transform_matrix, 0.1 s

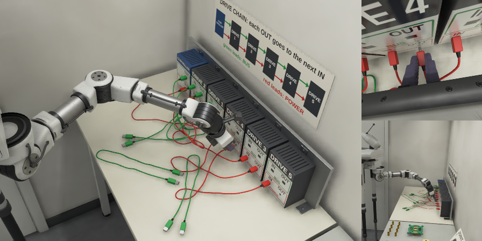R 913 -36 55, 50 3 -87, 5 -100 0, 14. Base. Camera 337 -820 1053, 32 66 -68, 90 -43 1
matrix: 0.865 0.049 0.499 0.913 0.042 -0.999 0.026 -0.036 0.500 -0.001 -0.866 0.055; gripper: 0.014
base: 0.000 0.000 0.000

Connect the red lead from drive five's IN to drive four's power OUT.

matrix: 0.864 0.049 0.501 0.920 0.041 -0.999 0.027 -0.036 0.502 -0.003 -0.865 0.055; gripper: 0.000
